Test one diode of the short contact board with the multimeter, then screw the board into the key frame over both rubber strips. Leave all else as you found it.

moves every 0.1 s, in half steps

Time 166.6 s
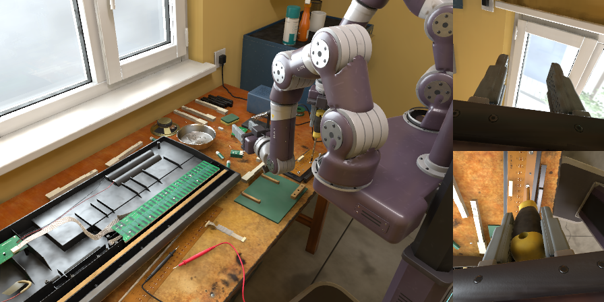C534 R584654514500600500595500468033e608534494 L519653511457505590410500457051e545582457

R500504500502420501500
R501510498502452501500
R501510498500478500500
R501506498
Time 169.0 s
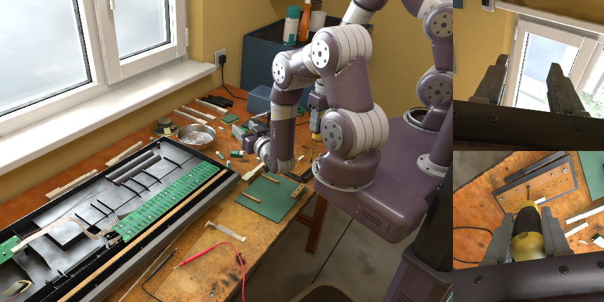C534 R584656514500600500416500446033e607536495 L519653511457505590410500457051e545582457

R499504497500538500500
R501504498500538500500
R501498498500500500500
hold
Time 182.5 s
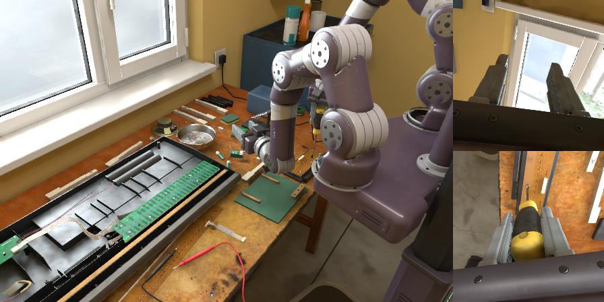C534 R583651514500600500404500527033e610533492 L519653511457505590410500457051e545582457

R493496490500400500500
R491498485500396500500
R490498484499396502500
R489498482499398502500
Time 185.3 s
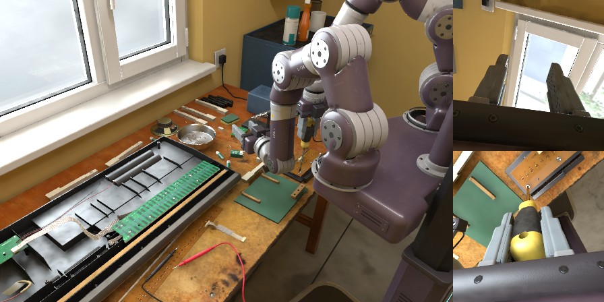C534 R571654499500600500594500533033e601535485 L519653511457505590410500457051e545582457

R501512498500508500500
R502506496500544500500
R503506497500584500500
R503506499499606502500
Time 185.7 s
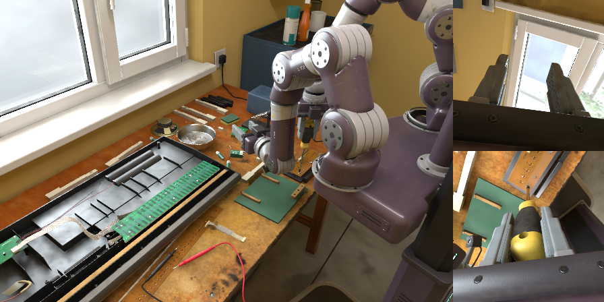C534 R571655499500600500600500494033e600536485 L519653511457505590410500457051e545582457

R503506499499612502500
R501506498500612500500
R501506498500612500500
R501506498500610500500
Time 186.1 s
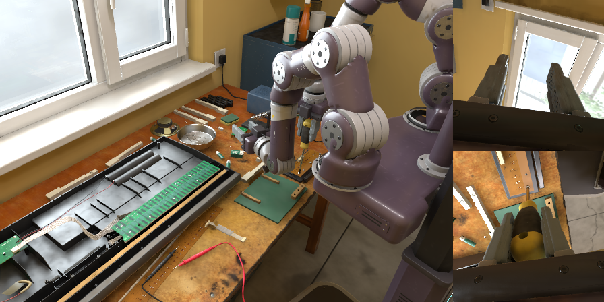C534 R571655499500600500565500424033e600536485 L519653511457505590410500457051e545582457

R501506498502610501500
R501504498502612501500
R501504498502612501500
R500504500502612501500
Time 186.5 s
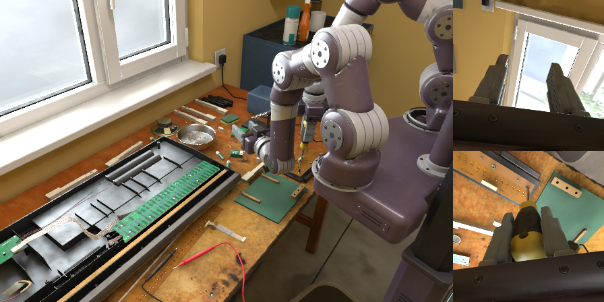C534 R571655499500600500491500400033e600536485 L519653511457505590410500457051e545582457

R500504500500610500500
R500504500502610501500
R502504501502612501500
R502504501502612501500
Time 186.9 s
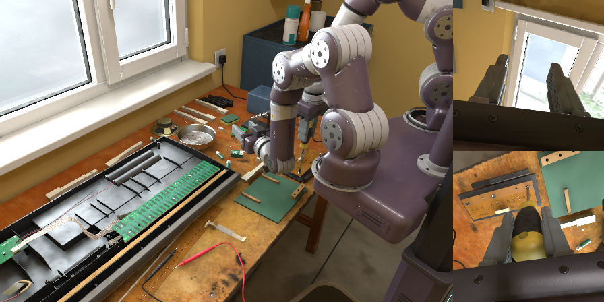C534 R570655499500600500422500437033e600536485 L519653511457505590410500457051e545582457

R502504501502610501500
R502504501502610501500
R502504501502612501500
R502504501500612500500
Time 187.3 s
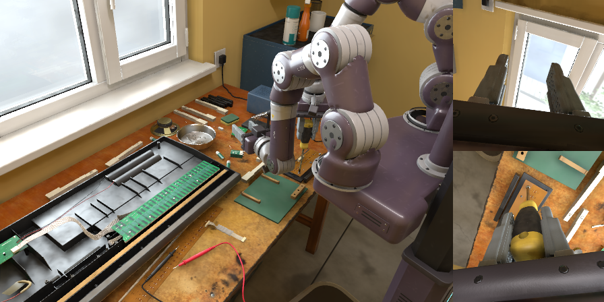C534 R570655499500600500401500511033e600536485 L519653511457505590410500457051e545582457

R502504501500610500500
R504504500500610500500
R504504500502612501500
R504504500501612498500
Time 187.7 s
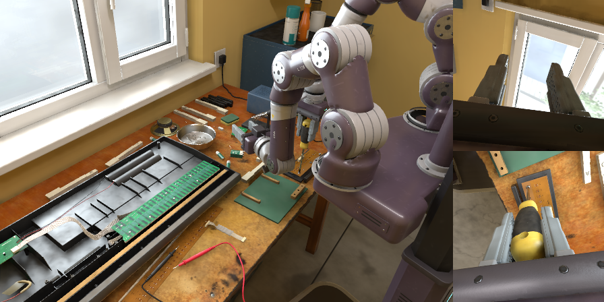C534 R570655499499600500438500579033e600536485 L519653511457505590410500457051e545582457

R503504499501602498500
R503496499
R503488497500498500500
R503486497500442500500
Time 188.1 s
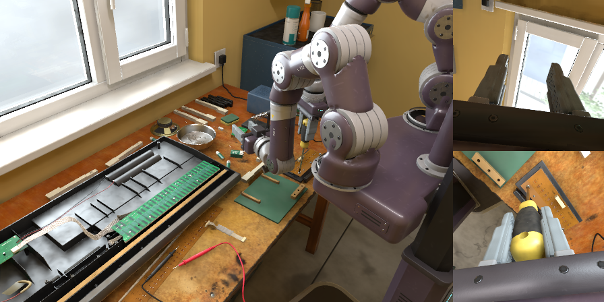C534 R570654499500600500460500592033e601536485 L519653511457505590410500457051e545582457

R503492497500406500500
R501498498500388500500
R501498498500384500500
R501498498500386500500
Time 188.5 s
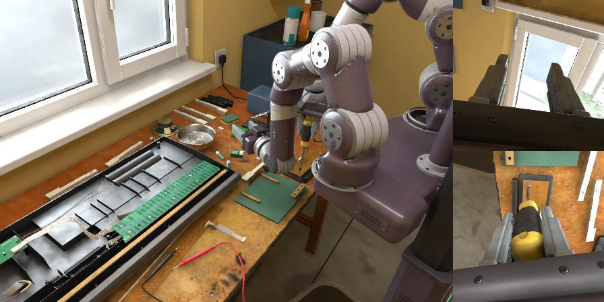C534 R570654499500600500406500535033e601535484 L519653511457505590410500457051e545582457

R501498498500386500500
R501498498500386500500
R503498497500386500500
R503498497500384500500
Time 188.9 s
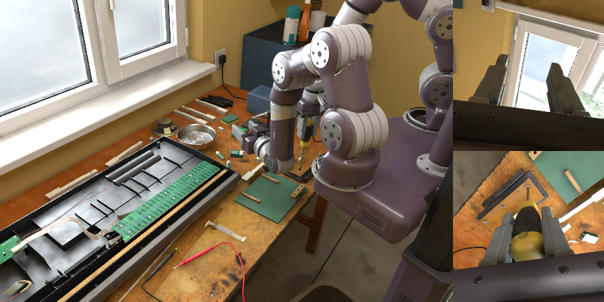C534 R571654499500600500411500455033e601535484 L519653511457505590410500457051e545582457

R503498499500384500500
R503498499500386500500
R503498499500386500500
R503498499500384500500
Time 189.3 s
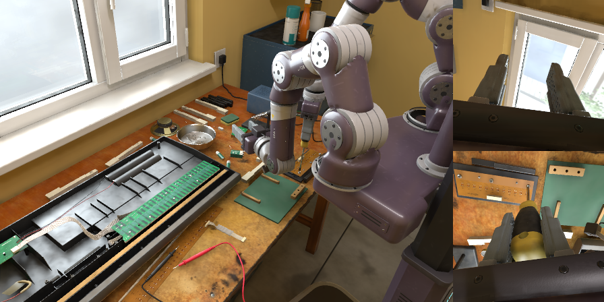C534 R571653499500600500473500404033e601535484 L519653511457505590410500457051e545582457

R503498499500386500500
R503498499500386500500
R502498501500384500500
R502498501500384500500
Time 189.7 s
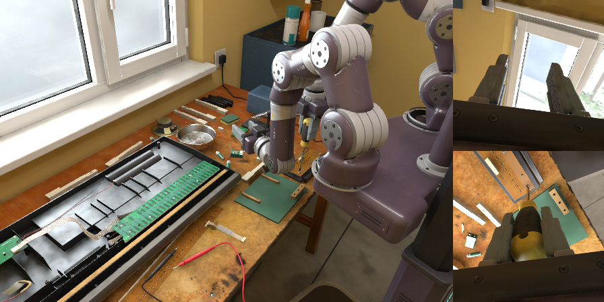C534 R571653499500600500553500415033e602535485 L519653511457505590410500457051e545582457

R502498501501386503500
R501500498501386503500
R501498498500386500500
R502498501500384500500
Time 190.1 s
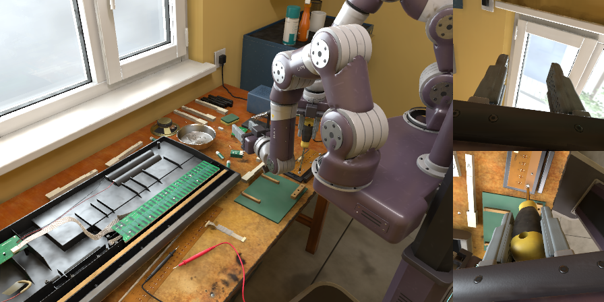C534 R571653499500600500598500482033e602535485 L519653511457505590410500457051e545582457

R502498501500390500500
R500504500502420501500
R501510498502454501500
R501510498500480500500
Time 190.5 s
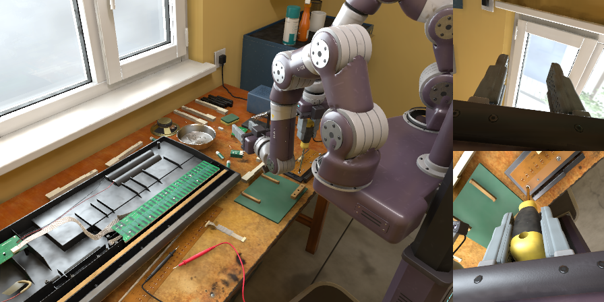C534 R571655499500600500595500532033e601536485 L519653511457505590410500457051e545582457

R503506499
R503504499
hold
hold
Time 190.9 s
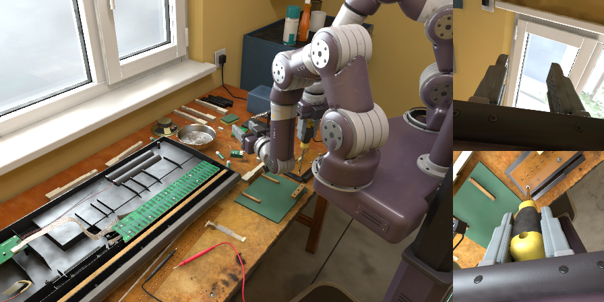C534 R571655499500600500594500533033e600536485 L519653511457505590410500457051e545582457

R503504499500544500500
R503504497500590500500
R503504497500610500500
R502504496500612500500
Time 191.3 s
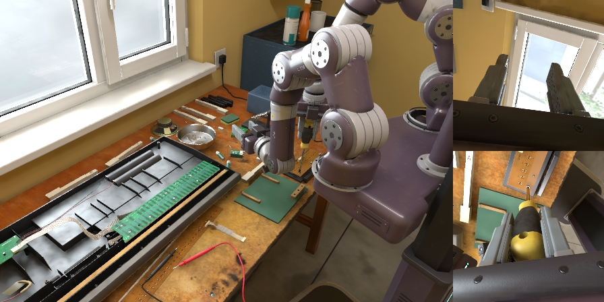C534 R571655499500600500597500475033e601536485 L519653511457505590410500457051e545582457

R502504496500612500500
R501504498500612500500
R501504498499612502500
R501504498499612502500
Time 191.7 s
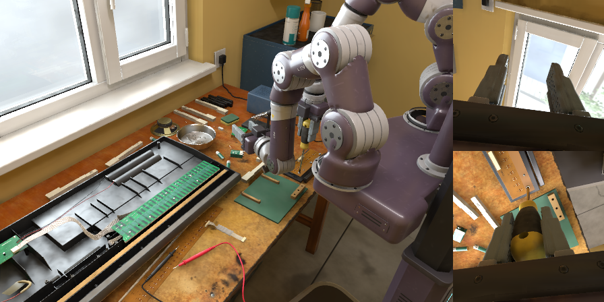C534 R571655499500600500550500413033e600536485 L519653511457505590410500457051e545582457

R501504498500612500500
R501504498500614500500
R501504498502614501500
R501504498502612501500
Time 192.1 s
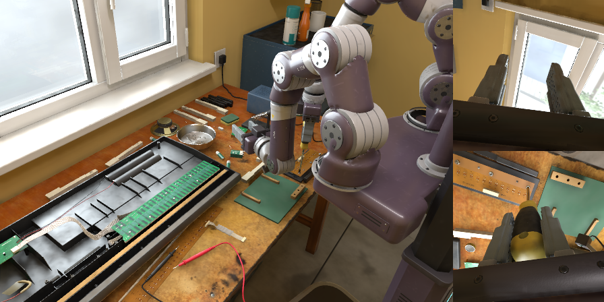C534 R571655499500600500472500404033e600536485 L519653511457505590410500457051e545582457

R500504500500612500500
R500504500499612502500
R502504501502612501500
R501504498502612501500
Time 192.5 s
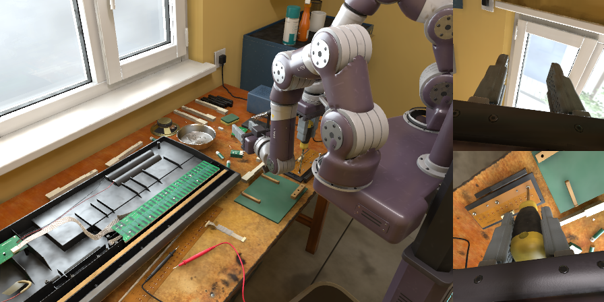C534 R570655499500600500412500452033e600536485 L519653511457505590410500457051e545582457

R501504498502612501500
R502504501500612500500
R502504501499612502500
R502504501500614500500
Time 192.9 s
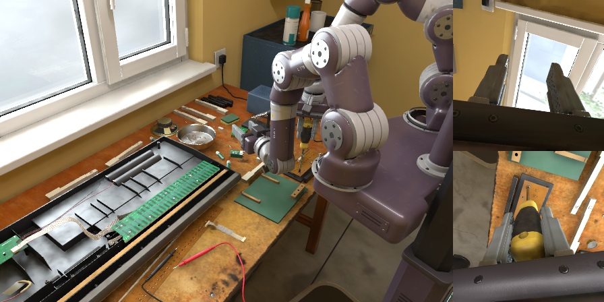C534 R570655499500600500404500530033e600536485 L519653511457505590410500457051e545582457

R503504499500612500500
R503504499500612500500
R503504499502612501500
R503504499500604500500
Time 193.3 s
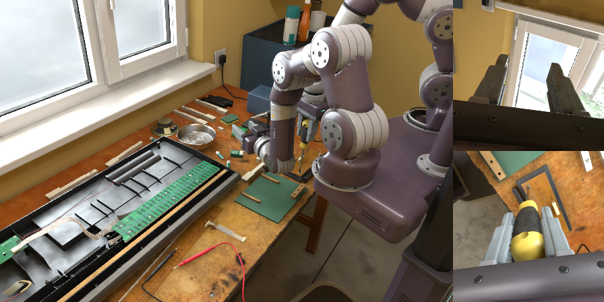C534 R570655499500600500454500589033e600536485 L519653511457505590410500457051e545582457

R503496499
R503488499500500500500
R503486497500444500500
R502492496500406500500
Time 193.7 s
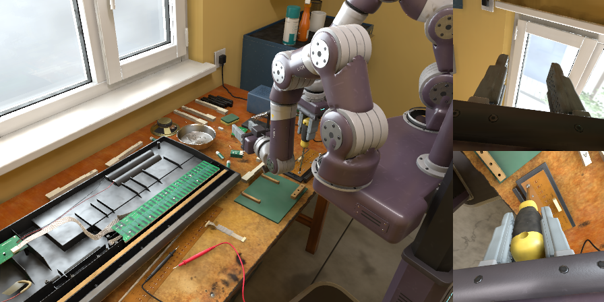C534 R570654499500600500444500583033e601535485 L519653511457505590410500457051e545582457

R502498496500390500500
R501498498500386500500
R501498498500386500500
R501498498499386502500
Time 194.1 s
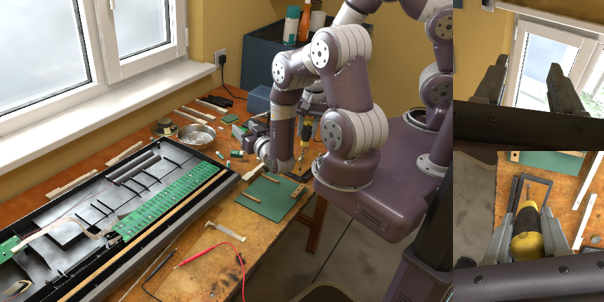C534 R570654499500600500401500516033e601535484 L519653511457505590410500457051e545582457

R502498496499384502500
R503498497500384500500
R503498499500386500500
R503500499500386500500
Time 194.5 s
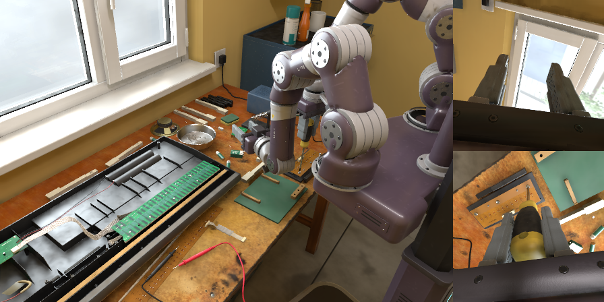C534 R570654499500600499422499438033e601535484 L519653511457505590410500457051e545582457

R503500499502386501500
R503498499502384501500
R503496499500384500500
R503498499500384500500
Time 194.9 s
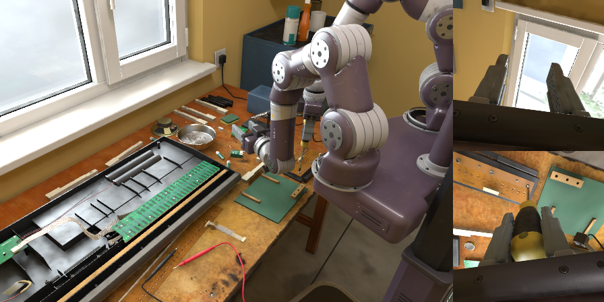C534 R571654499500600500494500400033e602535484 L519653511457505590410500457051e545582457

R503498499500386500500
R502498501502386501500
R502498501502386501500
R503498499500384500500
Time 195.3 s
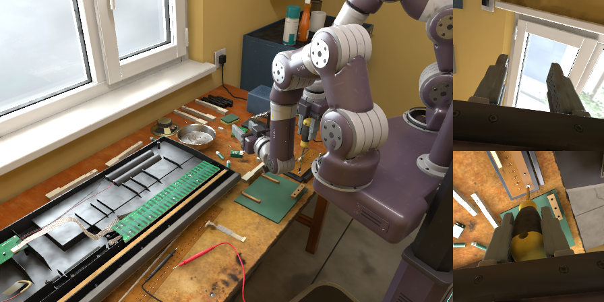C534 R571654499500600500569500428033e602535484 L519653511457505590410500457051e545582457

R501498498500384500500
R500498500500386500500
R502498501502386501500
R502500501499390502500
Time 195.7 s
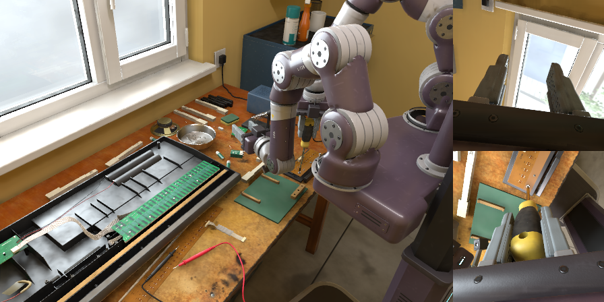C534 R571654499500600500600500503033e602535484 L519653511457505590410500457051e545582457

R501504498499420502500
R501510498500454500500
R501510498502480501500
R501508498
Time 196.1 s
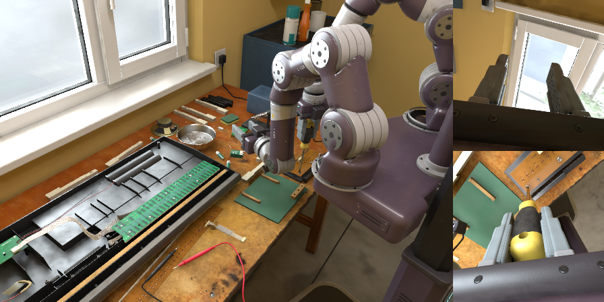C534 R571655499500600500594500533033e601536485 L519653511457505590410500457051e545582457

hold
hold
hold
R503504499500544500500
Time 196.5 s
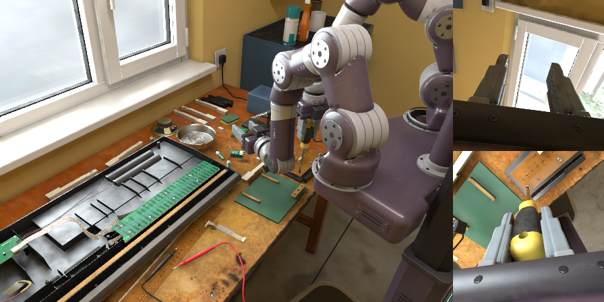C534 R571655499500600500595500531033e601536485 L519653511457505590410500457051e545582457

R503504499500588500500
R503504499500610500500
R501504498500612500500
R502504496500612500500
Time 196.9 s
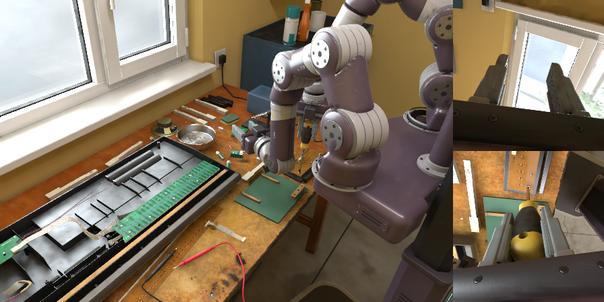C534 R571655499500600500590500456033e601536485 L519653511457505590410500457051e545582457

R502504496500612500500
R501504498499614502500
R501504498499614502500
R501504498500612500500
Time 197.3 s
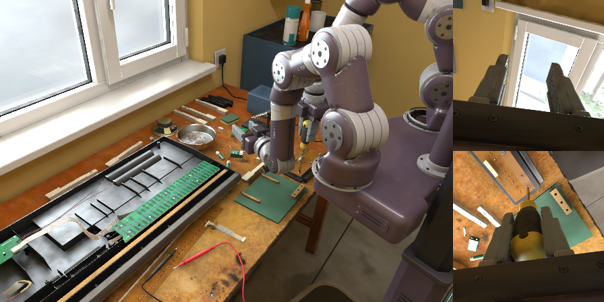C534 R571655499500600500531500405033e601536485 L519653511457505590410500457051e545582457

R501504498500612500500
R501504498500612500500
R501504498500612500500
R501504498500612500500
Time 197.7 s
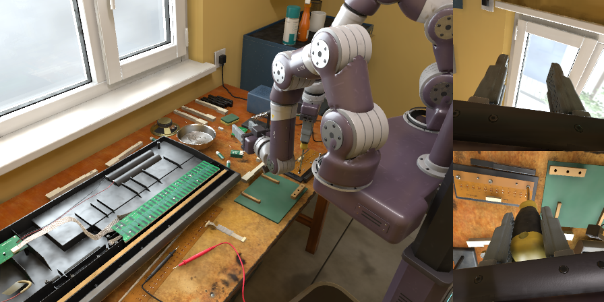C534 R570655499500600500454500411033e600537485 L519653511457505590410500457051e545582457

R501504498502612501500
R501504498502612501500
R500504500499612502500
R502504501499612502500
